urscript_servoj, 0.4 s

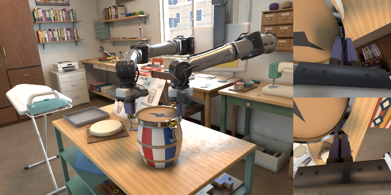R joints 90 24 -97 48 -85 84 -56, 704 -258 226, 0 0 -100, 98 -18 0, 3. L joints 94 -5 -111 49 108 -77 72, 632 -62 215, 0 0 -100, -34 94 0, 8. Torso joints 395. Base. Camera 1433 201 536, -85 -44 -29, -44 89 -7
servoj([1.5692, 0.4221, -1.7004, 0.8387, -1.4844, 1.4714, -0.9778]) # right
rq_move(247) # right
servoj([1.6483, -0.0923, -1.9287, 0.8549, 1.8786, -1.3502, 1.2505]) # left
rq_move(234) # left
set_torso([0.395])
set_base([0.000, 0.000, 0.0000])

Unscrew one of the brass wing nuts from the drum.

servoj([1.5662, 0.4192, -1.6934, 0.8319, -1.4899, 1.4744, -1.0771]) # right
rq_move(133) # right
servoj([1.6488, -0.0906, -1.9293, 0.8574, 1.8787, -1.3506, 1.2540]) # left
rq_move(255) # left
